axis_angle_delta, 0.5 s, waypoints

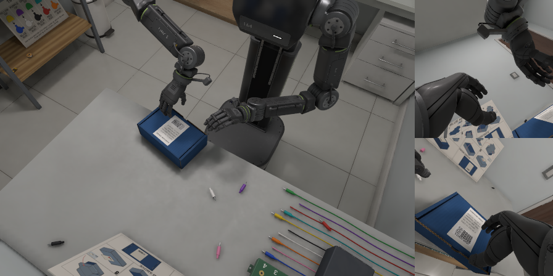R 486 -144 938, -5 -3 -100, 98 -22 -5, 55, tips 13 5 104, 18 73 105, 4 73 106, -11 73 102, -23 73 92. L 497 -1 955, 84 -44 -32, -33 8 -94, 37, tips 13 -14 104, 17 -64 106, 3 -64 105, -10 -65 102, -24 -67 92. Base. Camera 945 229 1740, -44 -23 -86, -51 86 3

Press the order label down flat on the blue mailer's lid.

right position: -2.3 3.5 -5.3; rotation: 0.15 -0.97 0.17 6.8; gripper: 5.5; thumb: 0.0 0.0 0.0; ring: 0.0 0.0 0.0; little: 0.0 -0.1 0.0
left position: 0.0 0.0 0.0; rotation: 0.57 0.74 -0.36 0.1; gripper: 3.7; thumb: 0.0 0.0 0.0; index: 0.0 0.0 0.0; middle: 0.0 0.0 0.0; little: 0.0 0.0 0.0
base: 0.0 0.0 0.0
